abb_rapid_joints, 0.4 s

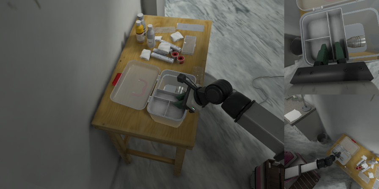R joints -56 93 111 125 23 -55 145, 384 772 105, 7 69 -72, 99 -10 1, 22. Camera -63 733 845, 51 22 -83, 26 -96 -10
MoveAbsJ [-56.3,92.9,111.4,124.8,23.1,-54.9,145.1], vmax, fine, tool0;
g_MoveTo 22.5;

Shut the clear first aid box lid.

MoveAbsJ [-55.1,94.5,120.8,134.1,27.1,-57.6,143.4], vmax, fine, tool0;
g_MoveTo 41.5;
